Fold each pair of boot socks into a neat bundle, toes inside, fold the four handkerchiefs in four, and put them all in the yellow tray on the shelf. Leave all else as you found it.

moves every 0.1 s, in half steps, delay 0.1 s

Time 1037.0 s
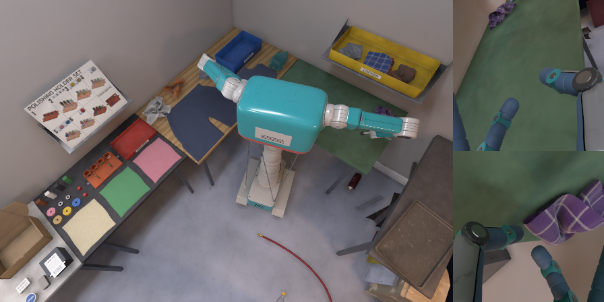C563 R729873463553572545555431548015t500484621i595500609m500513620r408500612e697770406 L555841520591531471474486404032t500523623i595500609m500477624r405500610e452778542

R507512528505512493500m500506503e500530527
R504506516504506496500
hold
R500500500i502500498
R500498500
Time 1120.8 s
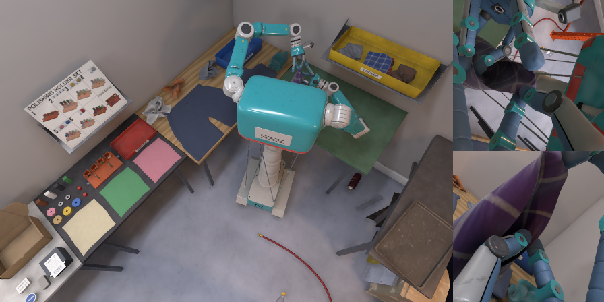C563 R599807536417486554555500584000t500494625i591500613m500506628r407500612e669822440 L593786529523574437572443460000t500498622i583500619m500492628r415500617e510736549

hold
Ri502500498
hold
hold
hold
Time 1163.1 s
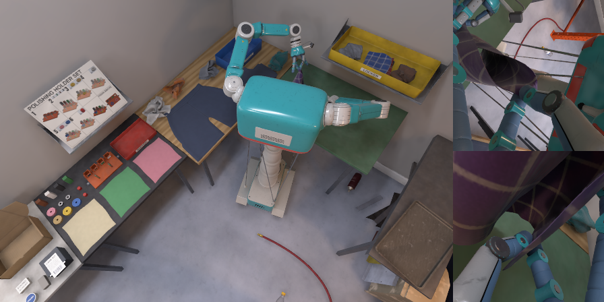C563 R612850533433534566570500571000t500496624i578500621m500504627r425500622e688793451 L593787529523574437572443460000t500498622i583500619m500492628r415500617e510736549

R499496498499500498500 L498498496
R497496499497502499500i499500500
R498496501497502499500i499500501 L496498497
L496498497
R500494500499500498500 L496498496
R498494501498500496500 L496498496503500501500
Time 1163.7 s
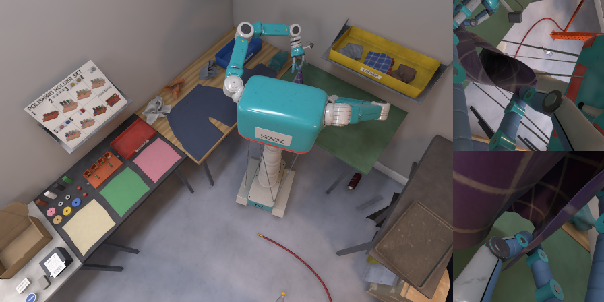C563 R611850533434536566571501571000t500496624i576500622m500504627r425500622e688794450 L592787529523574437572443460000t500498622i583500619m500492628r415500617e510736549

R498494501498502496500i501500499 L496496496
R496494502496502497500 L496496496
R498494501496502496500i501500499 L495498494502500499500
R496494502496502496500i499500500 L493498495
R499494503495502494500 L492498493503500501500
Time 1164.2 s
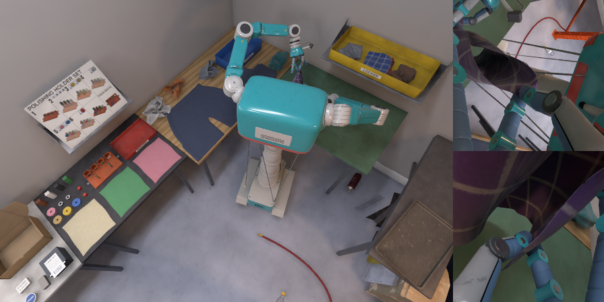C563 R611849533436540566572500570000t500496624i577500621m500504627r425500622e686801445 L591787528523575438572444459000t500498622i583500619m500492628r415500617e509735549

R498492505495502494500 L492498493503500501500
R497492504493502495500 L489498492503500501500
R498490505492504493500 L489498492504500500500
R498490505491504491500 L489498492
R496490506490504489500 L488500490504500500500
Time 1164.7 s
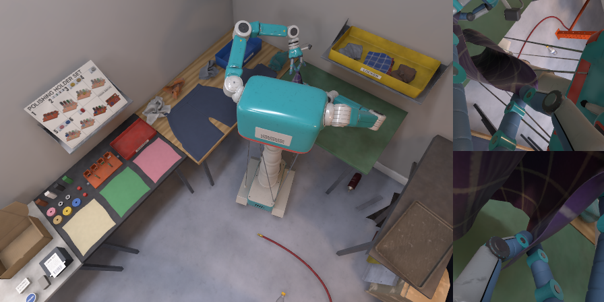C563 R611848535440548564573501568000t500496624i575500622m500504627r425500622e683806442 L589787526523577440572446458000t500498622i583500619m500492628r415500617e506734549

R497488508488504490500 L486500489504500500500
R497488508488506490500 L486498489504500500500
R497486508487506488500 L486500489504500500500
R497486508487506487500 L485502488506500499500
R496484511486506485500 L482502487507500501500
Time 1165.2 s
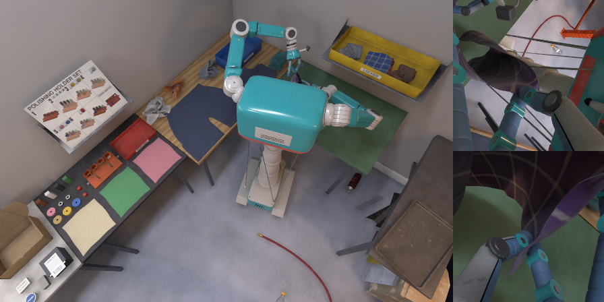C563 R611846537448560561577501564000t500496624i575500622m500504627r425500622e681808446 L586788524523579444573447456000t500498622i583500619m500492628r415500617e503731549

R496482513487500484500 L479502486507500501500
R496480513490496480500 L479502486507500501500
R496480513492492479500 L479504486507500501500
R496480515494490479500 L479504486507500501500
R498482514498486479500 L480504488509500500500
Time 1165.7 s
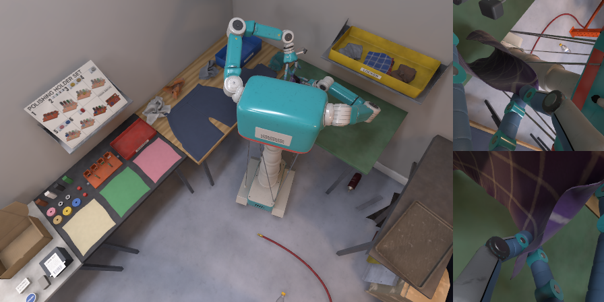C563 R610842540458573553576496565000t500496624i575500622m500504627r425500622e679804457 L580790521523583449573451452000t500498622i583500619m500492628r415500617e499728548

R496482513503480479500 L483504488507500501500
R496482511504478480500 L486504489507500501500
R496482511504478482500 L487504491507500501500
R497482513506476481500 L485504492507500501500
R497480513505476479500 L485504492507500501500e494482492
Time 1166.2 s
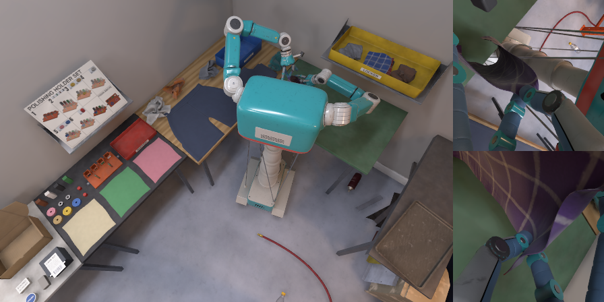C563 R609838544464580548561482577000t500496624i575500622m500504627r425500622e678796466 L576792519522586455573455449000t500498622i583500619m500492628r415500617e496725547

R498480514505476479500 L487506491507500501500
R498480514505476479500 L487506491507498501500
R498480514505476479500 L487506493507498501500
R496478515504476478500 L488506495507500501500
R496478515504476478500 L488506495509500500500
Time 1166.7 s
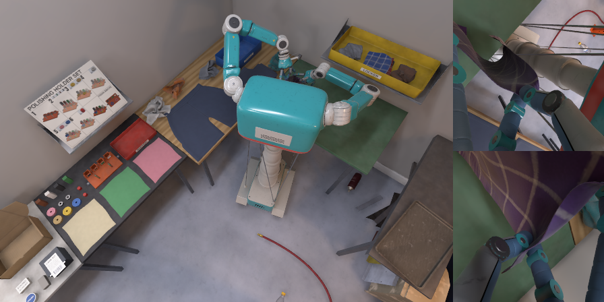C563 R609833548469584544538468587000t500496624i575500622m500504627r425500622e677788474 L573794517522589461574458447000t500498622i583500619m500492628r415500617e494721545

R496478515505476479500 L488506495509500500500
R498478514505476479500 L489508496507500501500
R498478514505476479500 L491508496507500501500
R499478516505476479500 L492508497507500501500
R499478516505476479500 L492506497507500501500
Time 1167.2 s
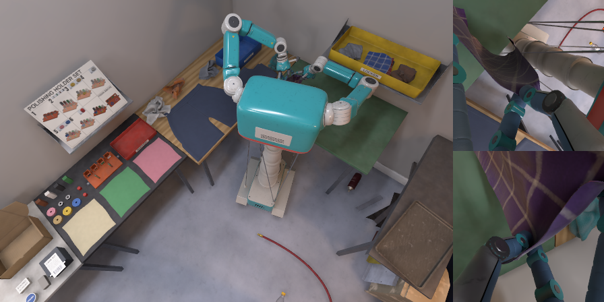C563 R609828553477588542510460591000t500496624i575500622m500504627r425500622e674781481 L570797516522592467574463445000t500498622i583500619m500492628r415500617e493718544

R499478516505476479500 L493506499506500499500
R498478514506476481500 L493508499507500501500
R498478514504478482500 L494508501507500501500
R498480514504480480500 L496508500507500501500
R498480514504480482500 L496508500507500501500
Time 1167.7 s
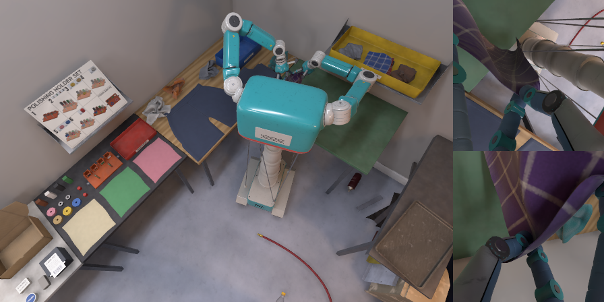C563 R609823557484590541483456588000t500496624i575500622m500504627r425500622e670774486 L568800517521594473575466442000t500498622i583500619m500492628r415500617e494716543

R497480513505480484500 L496508500506500499500
R499480512505480484500 L496506502506500499500
R499482512503482483500 L496506502507500501500
R499484512504484485500 L498506501
R499482512504484487500 L498504501504500500500
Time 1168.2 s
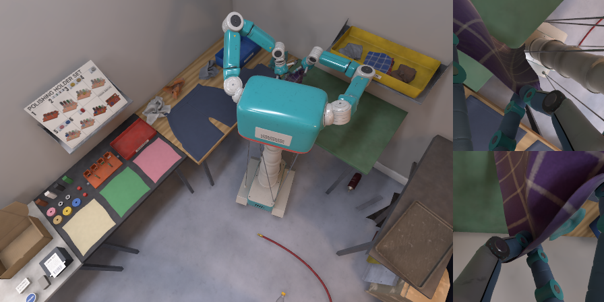C563 R608819561490590542462457582000t500496624i575500622m500504627r425500622e667769490 L567802518521595478575470441000t500498622i583500619m500492628r415500617e495715542

R501482511504484487500 L499504503504500500500
R499484507503486487500 L498504501504500500500
R499486507503486487500 L498506501504500500500
R499486507504488489500 L498504501504500500500
R499488507502490490500e492482506 L498502501504500500500
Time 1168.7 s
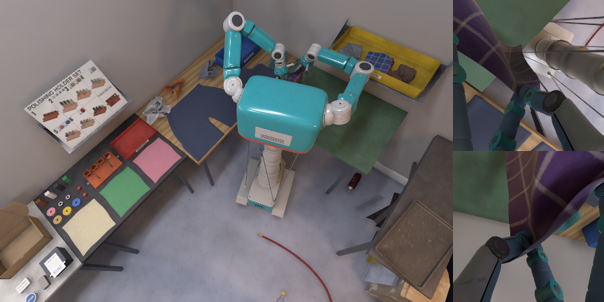C563 R609815564496590544444461573000t500496624i575500622m500504627r425500622e664765492 L567805519521596482575472440000t500498622i583500619m500492628r415500617e497714541

R498488505502490490500 L499502503504500500500
R498488505503490492500 L499502503
R499490503502492495500 L498502501503500501500
R499490503502492495500 L500502500503500501500
R499492503502492495500 L500500500503500501500
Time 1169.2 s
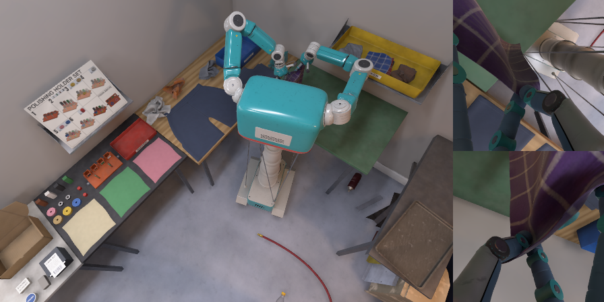C563 R608813566498589545435465567000t500496624i575500622m500504627r425500622e662761493 L567806520521597485575474439000t500498622i583500619m500492628r415500617e498713540

R499492503502494495500 L500500500
R499492503502496495500 L500500500502500499500
R498494501500496496500 L499500498
R498494501501496497500 L499500498
R500494500501496497500 L499500498503500501500
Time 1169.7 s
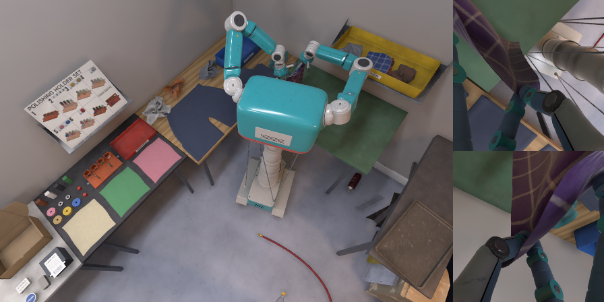C563 R608811568500589546430467563000t500496624i575500622m500504627r425500622e661760494 L567807520521597486575475439000t500498622i583500619m500492628r415500617e499713540

R500494500
R499496498501498497500 L499498498
R497496499
Le503496496
R499494498500498500500 L500498500
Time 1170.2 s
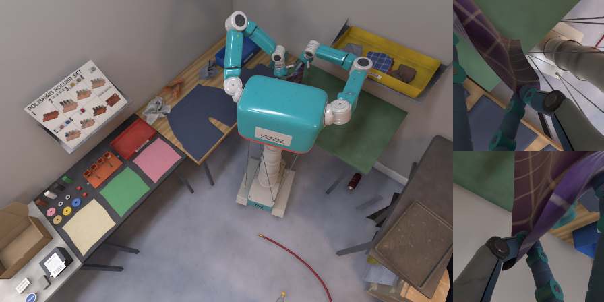C563 R608811568501588547428468561000t500496624i575500622m500504627r425500622e661760494 L567807520520597487575476438000t500498622i583500619m500492628r415500617e500713540

hold
R499496498
hold
hold
hold
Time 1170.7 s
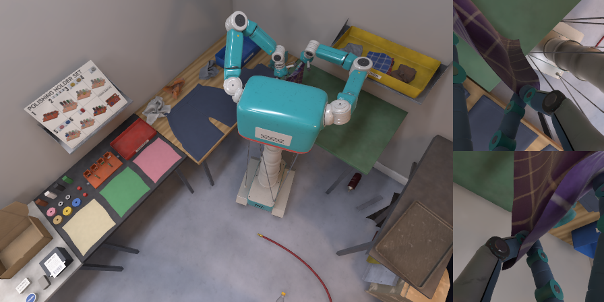C563 R608810568500588547427468561000t500496624i575500622m500504627r425500622e661760494 L567807520520597487575476438000t500498622i583500619m500492628r415500617e500712539

hold
hold
hold
hold
hold
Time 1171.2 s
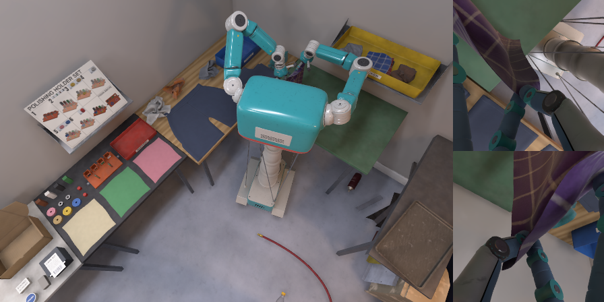C563 R608811568500588547427468561000t500496624i575500622m500504627r425500622e661760494 L567807520520597487575476438000t500498622i583500619m500492628r415500617e500712539

R501500497 L498500496
R501506497 L498504496499500498500
R503514496 L502512495498500496500
R504522496 L503520492497500495500
R507528492 L504526489495500494500
R509532491 L505530488494500492500
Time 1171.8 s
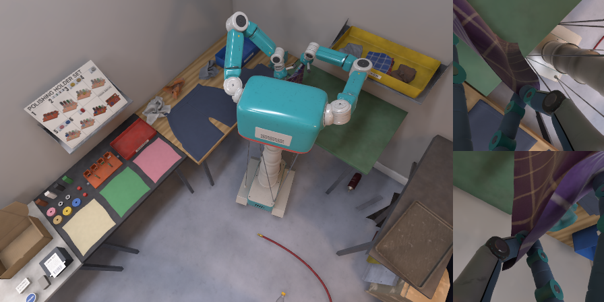C563 R609815568501589547427468561000t500496624i575500622m500504627r425500622e662761494 L568811519523596486574473439000t500498622i583500619m500492628r415500617e501714540

R511534490 L509532487493500490500
R512534487 L511532486493502490500
R513530487 L514530484496502493500
R515530486 L516530483497500495500e536512500
R518528482501498502500 L518530482496500493500e538512499
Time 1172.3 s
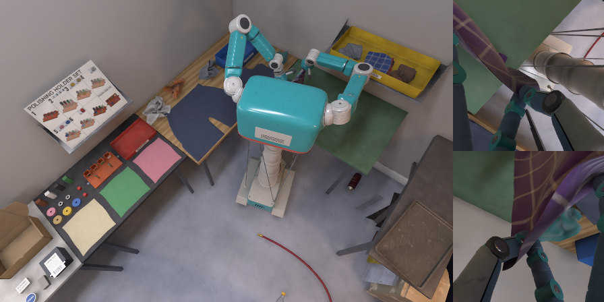C563 R612824565501588547427468561000t500496624i575500622m500504627r425500622e664767491 L571820516530593480572464440000t500498622i583500619m500492628r415500617e505720543

R517528480 L518528482495500494500e537514497
R517526480 L519528479496500496500e540514495
R521526480 L522526478497500495500e543512492
R523524479 L524526477496500493500t500488492e546512490
R524524477 L526524476496500493500e543516492
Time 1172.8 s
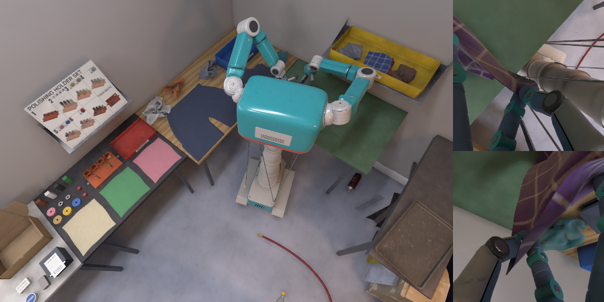C563 R618832560500588547427468560000t500496624i575500622m500504627r425500622e670771487 L576828511535591476570458442000t500497622i583500619m500492628r415500617e515723542

R523520475501500502500 L526524476496500496500e533528499
R524518477499500503500 L525522474496500496500e515544512
R521514480 L524518477497500495500e503550519
R518510482 L521512483497500495500e499544516
R511506486 L514508488e504528507
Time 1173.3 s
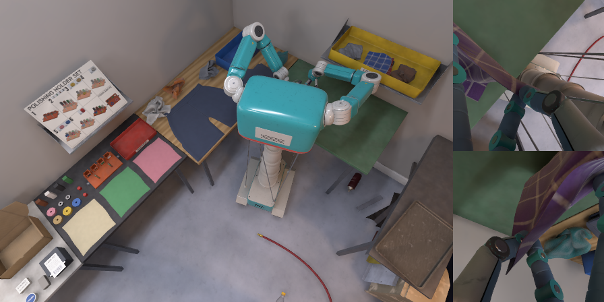C563 R624838555499588547427467560000t500496624i575500622m500504627r425500622e675774481 L583834505539588473568453444000t500497622i583500619m500492628r415500617e522732543

R506500490 L509502491e501518506
L504500494e500512504
R501498497 Le502502499
hold
hold
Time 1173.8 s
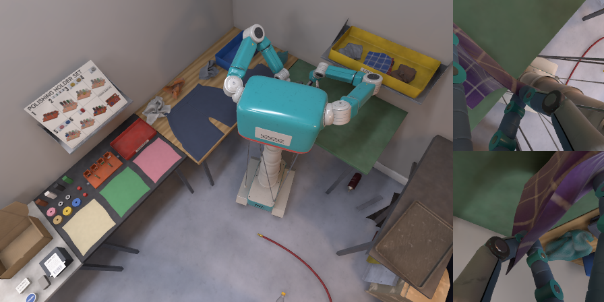C563 R626839553499588547427467560000t500496624i575500622m500504627r425500622e677774479 L585836504540588472568452444000t500497622i583500619m500491628r415500617e523736545

hold
hold
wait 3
Le494508505
Le479526517
Le470542524
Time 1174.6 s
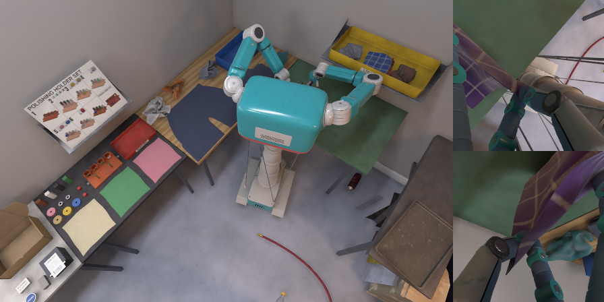C563 R626839553499588547427467560000t500496624i575500622m500504627r425500622e677774479 L585836504540588472568452444000t500497622i583500619m500491628r415500617e522736545

Le467548523
L499500498e470548520
R501498497 L500500496e483536511
R504500496 L504502494499500498500
R509506491501500502500e507496492 L510508488
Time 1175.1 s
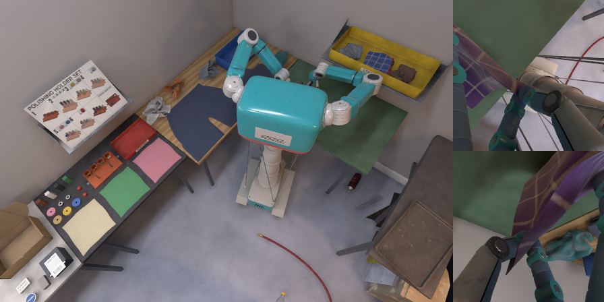C563 R626839553499588547427467560000t500496624i575500622m500504627r425500622e677775479 L585836503540588472567452444000t500497622i583500619m500491628r415500617e515747550

R513514487e512500485 L515514486497500499500
R518518482 L520518481496500497500
R521522478501498502500 L524524477498500496500
R524522477 L527524473497500495500
R528522475 L529524472497500495500
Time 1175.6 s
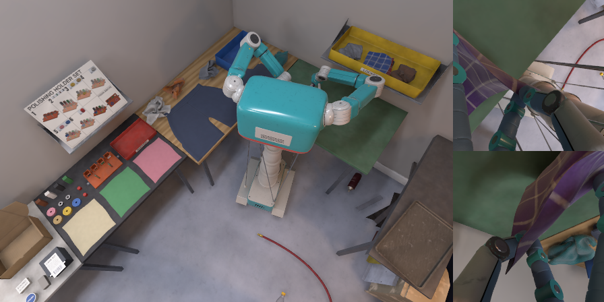C563 R630844550497588547428466560000t500496624i575500622m500504627r425500622e680776475 L590840500541586470566449445000t500497622i583500619m500491628r415500617e519754549

R528520475 L529522474497500495500
R525520474501500502500 L529520474498500496500
R528518475 L529520472498500496500
R528518475501500502500 L529518472497500495500
R528514475 L529516472496500496500e524524486
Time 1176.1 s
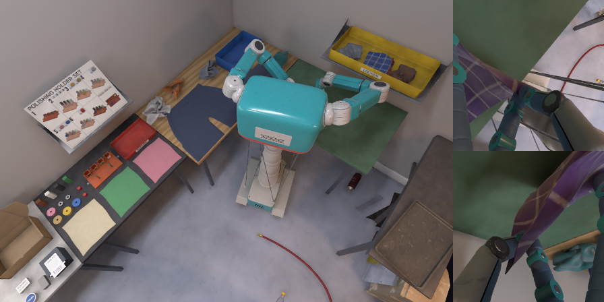C563 R637850544496588548428465560000t500496624i575500622m500504627r425500622e685778468 L598847493544584468564446446000t500497622i583500619m500491628r415500617e525765547

R527512473 L529516472e530524480
R529510472501498502500 L530514471498502496500e528528479
R529510472 L530512471e524526481
R529510472 L530510471498500496500e524522481
R530510471 L532510470
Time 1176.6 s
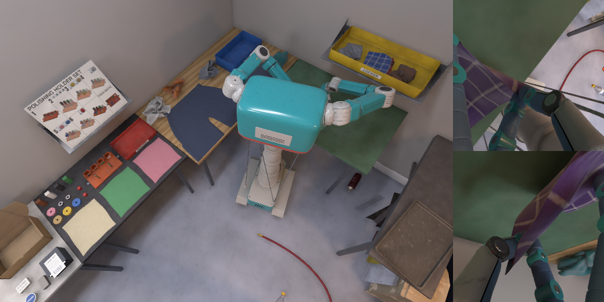C563 R645854537495587548428464559000t500496624i575500622m500504627r425500622e690778459 L606852485547582466562442447000t500497622i583500619m500491628r415500617e532772542

R530508471 L532510470498500496500
R530506471501500502500 L531510469
R530506471 L531510469499500498500
R532506470 L531508469499500498500
R532506470 L532506470498500496500
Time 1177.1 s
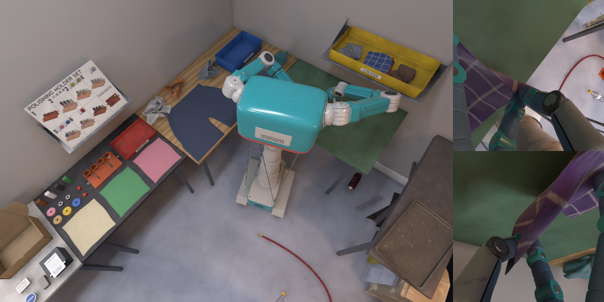C563 R653857530495587549428463559000t500496624i575500622m500504627r425500622e694777451 L614855478548580465561440448000t500497622i583500619m500491628r415500617e540777535

R530504471 L532504470
R528500475 L527504473e516528474
R522500478499500503500 L522502478499500498500e506528481
R514500484 L515500486e501524488
R509498491500500500500 L509498491e500520491
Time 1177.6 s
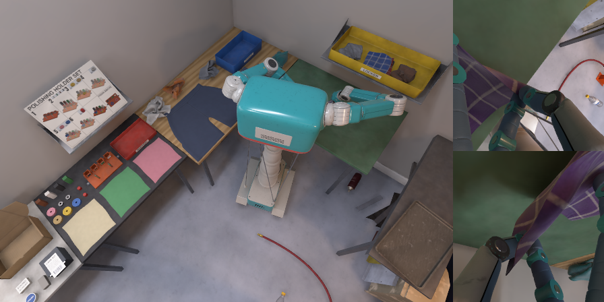C563 R661858522494587548428462559000t500496624i575500622m500504627r425500622e696774443 L623857471550579464560439449000t500497622i583500619m500491628r415500617e544783529

hold
hold
hold
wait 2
R501496502
hold
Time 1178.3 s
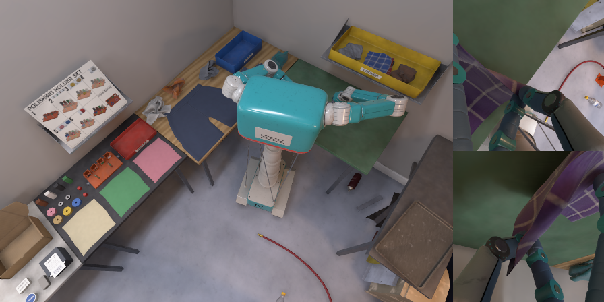C563 R663859521494587548428462559000t500496624i575500622m500504627r425500622e697774442 L624857470550579463560438449000t500497622i583500619m500491628r415500617e544786528

hold
R499498498
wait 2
R496498500 L498498501
R493496504499500498500 L493496504
R488496508497500495500 L487494509
R484494513498500492500 L482494513498500501500
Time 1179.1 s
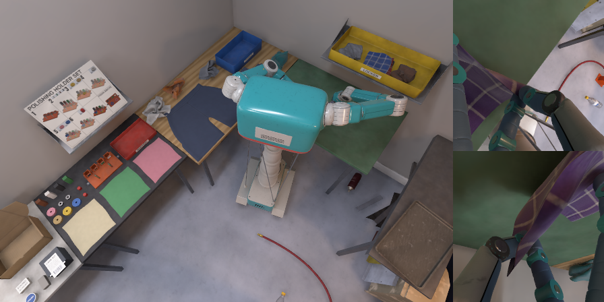C563 R662858522494588548428463559000t500496624i575500622m500504627r425500622e696774443 L623857470550579464560438449000t500497622i583500619m500491628r415500617e544785528

R479494517497500490500 L479494520
R477494521496502488500 L473492522
R473496522496502488500 L470494524500502500500
R471498523495502489500 L468496525499502503500
R473498522495500489500e480506548 L468498525499502503500
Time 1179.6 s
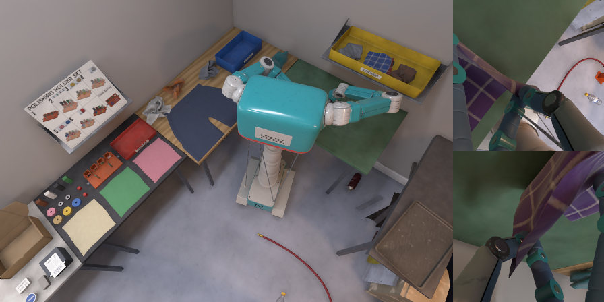C563 R657858527503589545426471561000t500496624i575500622m500504627r425500622e694777451 L617856476550578463560438449000t500497622i583500619m500491628r415500617e538784534

R473498522494500492500 L469498527
R472502521492500493500 L469500527500502500500
R472506521491500496500 L468504525501502502500
R473508522491500496500 L470506524
R475510522493500495500 L470508524e477492516
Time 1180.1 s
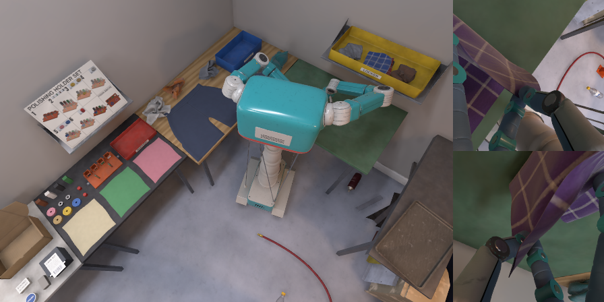C563 R650859533509591540424480562000t500496624i575500622m500504627r425500622e688779463 L610856482548579462560439449000t500497622i583500619m500491628r415500617e531782540

R474512520493500495500 L470510524501502502500
R476512519491500496500 L469510522
R478514518489500496500 L471512523
R479514517487500497500 L471516523501502502500
R479516517486500498500 L472518521
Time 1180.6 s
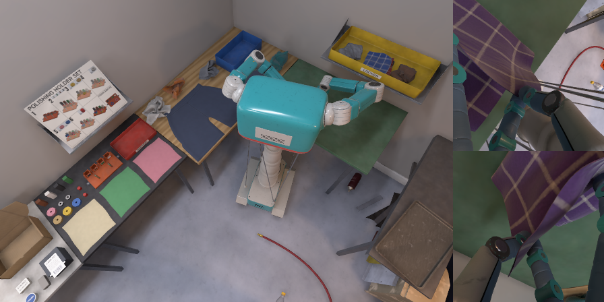C563 R644863538512594532424488564000t500496624i575500622m500504627r425500622e680782473 L601859489547580462560440448000t500497622i583500619m500491628r415500617e525780544

R481518516486500498500 L474520520502500504500
R481520516486500498500 L474524520500500504500
R483522515486498498500 L476526519
R484522513486498498500 L478526518501500502500
R486522512486500498500 L479528515502500504500
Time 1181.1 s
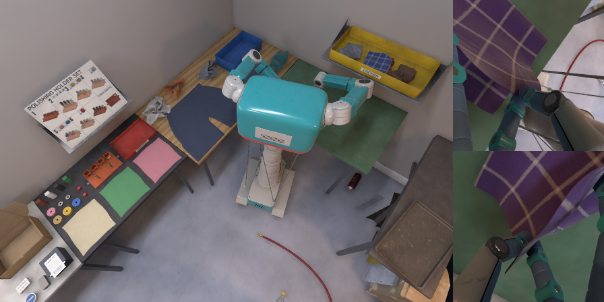C563 R638869543513597518424499565000t500496624i575500622m500504627r425500622e671786482 L594866496544581462561442447000t500497622i583500619m500491628r415500617e520781546

R487522513484500499500 L480528514e500502500
R488522513481500498500 L482528513501500502500e497508499
R489518510484500499500 L487524509503500501500e496512497
R492514506487498500500 L489520505e498512496
R495510503491498500500 L493514504e501508497
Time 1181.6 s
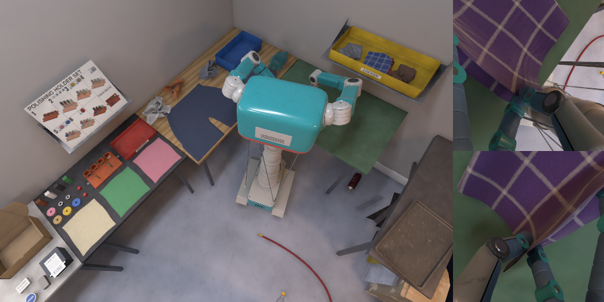C563 R635876546514599502424509564000t500496624i575500622m500504627r425500622e659790488 L589874500543582463563443446000t500497622i583500619m500491628r415500617e519783546

R496504502496500500500 L496508502501500502500e499508498
R498500501497500499500 L497502499e500502500
Le502500499
hold
hold
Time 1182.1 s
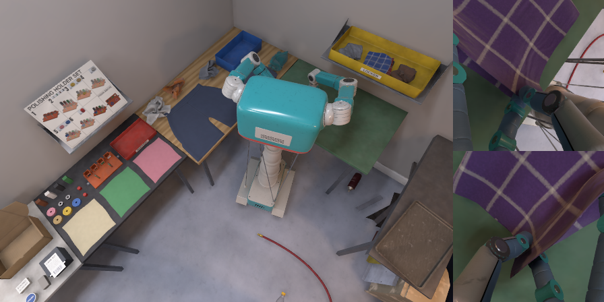C563 R634878547514599497423513563000t500497624i575500622m500505627r425500622e655792490 L588877501542583464563444446000t500497622i583500619m500491628r415500617e519784546

hold
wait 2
R501494497 L501494497
R504490494504500498500 L501490497
R507482492508500498500 L504482496499500498500
R510476488510500497500 L508476494
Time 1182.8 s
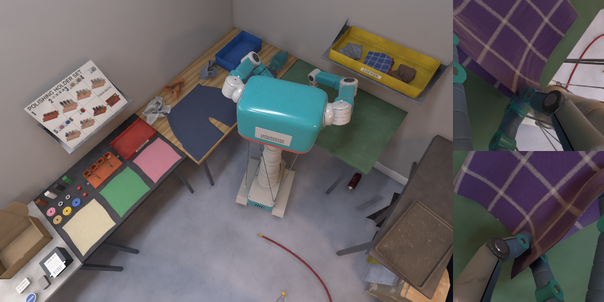C563 R634877547514599498423512563000t500497624i575500622m500505627r425500622e656791490 L588876501542583464563444446000t500497622i583500619m500491628r415500617e519784546

R517470485512500496500 L512470492499502498500
R520468481513500495500 L514466488
R522470478516498496500 L517464485499500498500
R523472475517498498500e549472473 L518468482
R527474473517500498500 L521470483498500496500
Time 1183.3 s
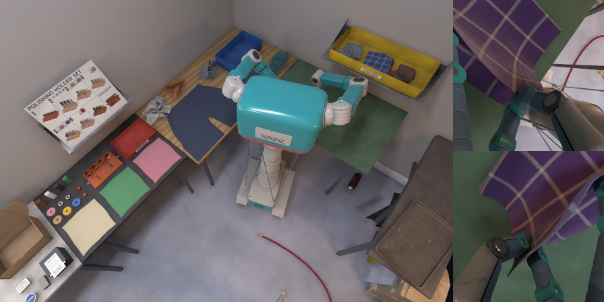C563 R639870543518598510423507564000t500496624i575500622m500504627r425500622e667786484 L592868498543582462562443446000t500497622i583500619m500491628r415500617e520780546

R527478473517498498500 L521472480
R524482477513498500500 L521478480
R519486479511500499500 L518484482499498498500
R512490485508500498500 L512488489
R506496490 L505492493
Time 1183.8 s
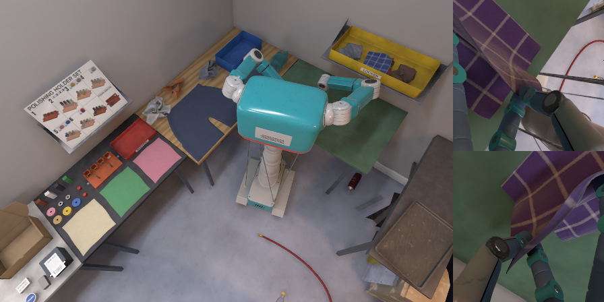C563 R646865537519595524423499563000t500496624i575500622m500504627r425500622e678781476 L597863494545581462561441447000t500497622i583500619m500491628r415500617e523779545

R503496496503500501500 L503496496
hold
hold
hold
hold
R498500501 L498498501
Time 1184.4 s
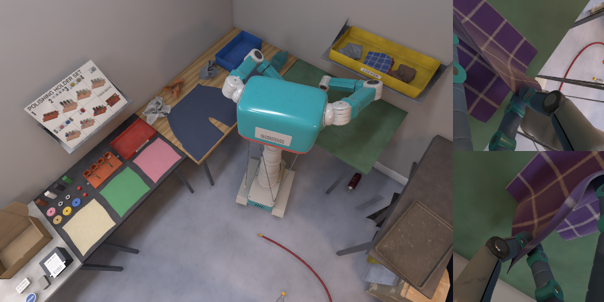C563 R647865536519595526423498563000t500496624i575500622m500504627r425500622e680781474 L598862493545581462561441447000t500497622i583500619m500491628r415500617e523779545

R497502504497500499500 L495500503
R492506506494500501500 L491504504
R488508511494500501500 L487510506
R483512515491500500500 L484514513501502502500
R482516518488500499500 L483516515e496496502
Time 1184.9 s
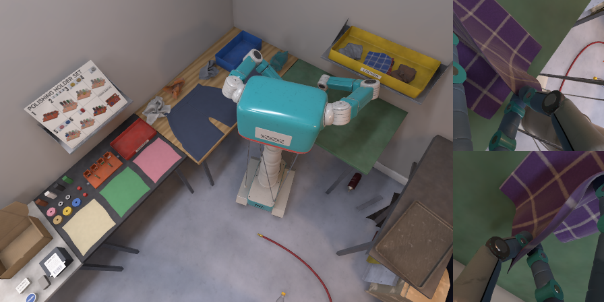C563 R645867538519596522423500563000t500496624i575500622m500504627r425500622e677782477 L596864494545581462561441447000t500497622i583500619m500491628r415500617e522780546

R482520518487500502500 L481520516501500502500e498498501
R483520515487500502500 L482522513501500502500e494506501
R484520513486500503500 L482522513
R486520512486500503500 L484524513503500501500
R488522511484500504500 L486526512
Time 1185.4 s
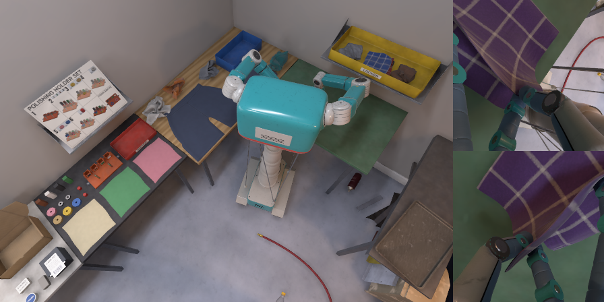C563 R640873543517598510423507563000t500496624i575500622m500504627r425500622e668786484 L592870499544582462561442446000t500497622i583500619m500491628r415500617e521780546

R491522509483502502500 L487526509501500502500
R493520508486502503500 L488526508502500504500
R493520508487500505500 L490526507
R494516505488500504500 L491524504
R495512503492500502500 L495518503503500501500
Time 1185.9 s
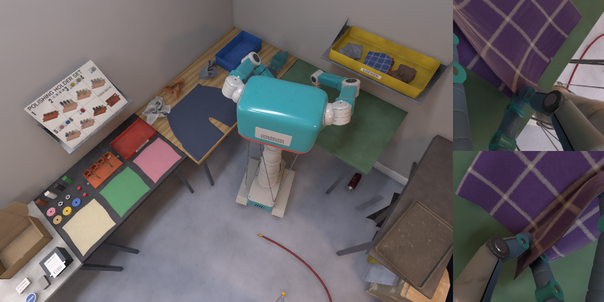C563 R638879545513599495423513562000t500497624i575500622m500505627r425500622e658791488 L589878502542583463563444445000t500497622i583500619m500491628r415500617e520784545

R496508502 L496512502
R499504498498500501500 L498506501
R499500498 L499502498
hold
hold
